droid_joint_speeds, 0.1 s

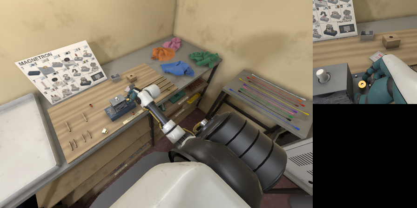R joints 7 13 101 24 -57 41, 538 -234 72, 28 58 -76, 90 -44 0, 19, tips 17 22 125, 15 68 125, 7 43 74, -10 40 66, -21 39 59. Torso joints 442. Base. Head -41 53. Camera 48 -53 677, 45 -39 -80, -65 -76 0

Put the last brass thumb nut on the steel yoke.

[0.00, 0.01, 0.00, 0.01, 0.01, 0.00, 0.84, 0.000, 0.000, 0.000, 0.000, 0.000, 0.000, 0.000, 0.000, 0.000, 0.000, 0.000, 0.000, 0.000, 0.000, 0.000, 0.000, 0.000, 0.000, 0.00, 0.00, 0.00]
